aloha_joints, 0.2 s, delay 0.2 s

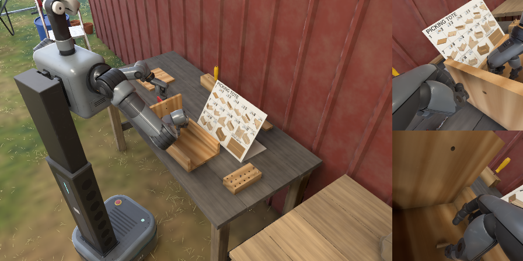R joints 5 51 -50 100 22 -28 33, 477 -200 846, -1 9 -100, 91 42 3, 24, tips 17 19 124, 26 74 125, 6 44 75, -13 40 66. L joints 25 22 -44 97 40 -59 11, 525 -37 969, -17 -18 -97, -73 69 0, 0, tips 37 -63 102, 25 -43 65, 6 -40 65, -13 -37 60. Torso joints 837. Base. Camera -566 -1130 2048, 60 46 -66, 60 -80 -1
[0.430, 0.383, -0.772, 1.697, 0.706, -1.030, 0.195, 0.00, 0.037, -0.063, 0.102, 0.025, -0.043, 0.065, 0.006, -0.040, 0.065, -0.013, -0.037, 0.060, 0.090, 0.883, -0.866, 1.740, 0.379, -0.486, 0.569, 0.25, 0.017, 0.019, 0.124, 0.026, 0.074, 0.125, 0.006, 0.044, 0.075, -0.013, 0.040, 0.066, 0.837, 0.000, 0.000, 0.000]

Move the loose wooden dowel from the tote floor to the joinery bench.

[0.431, 0.382, -0.772, 1.696, 0.707, -1.030, 0.194, 0.00, 0.038, -0.064, 0.101, 0.025, -0.042, 0.065, 0.006, -0.040, 0.065, -0.013, -0.037, 0.059, 0.271, 1.009, -1.068, 1.744, 0.574, -0.407, 0.332, 0.25, 0.017, 0.018, 0.124, 0.026, 0.075, 0.125, 0.006, 0.044, 0.075, -0.013, 0.040, 0.066, 0.837, 0.000, 0.000, 0.000]
